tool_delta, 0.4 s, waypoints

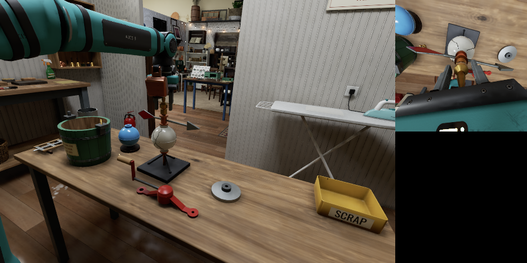R -125 188 735, 0 100 0, 100 0 -7, 46. Camera 471, 2 36 93, 100 -5 0

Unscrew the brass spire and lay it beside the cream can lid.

R500500499500500482455
